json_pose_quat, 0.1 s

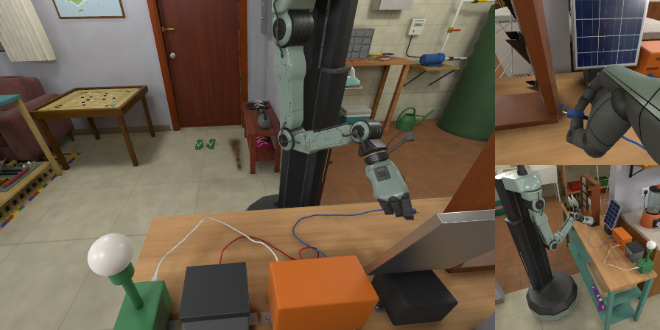R 189 545 80, -25 51 -83, 89 45 1, 1, tips 22 41 128, 24 68 131, 8 54 76, -13 52 68. Base. Camera 837 583 557, -57 -62 -55, -73 68 -1
{"arm": {"position": [0.189, 0.545, 0.080], "rotation": [0.250, -0.500, -0.814, -0.158], "gripper": 0.001, "thumb": [0.022, 0.041, 0.128], "index": [0.024, 0.068, 0.131], "middle": [0.008, 0.054, 0.076], "ring": [-0.013, 0.052, 0.068]}, "base": [0.000, 0.000, 0.000]}

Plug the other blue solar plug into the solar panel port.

{"arm": {"position": [0.216, 0.541, 0.085], "rotation": [0.243, -0.561, -0.773, -0.170], "gripper": 0.000, "thumb": [0.023, 0.047, 0.126], "index": [0.025, 0.061, 0.128]}}
